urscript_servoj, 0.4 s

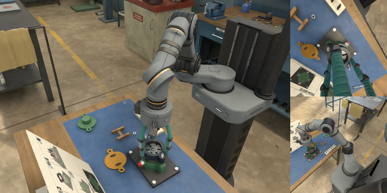R joints 38 -72 31 87 -20 72 102, 520 124 951, 0 0 -100, -100 -2 0, 83. Torso joints 722. Base. Camera 863 566 1580, -46 -67 -59, -83 55 2
servoj([0.6660, -1.2491, 0.5480, 1.5189, -0.3519, 1.2591, 1.7881])
rq_move(90)
set_torso([0.722])
set_base([0.000, 0.000, 0.0000])

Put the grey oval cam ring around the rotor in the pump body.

servoj([0.6750, -1.2592, 0.5610, 1.5319, -0.3405, 1.2249, 1.7994])
rq_move(118)
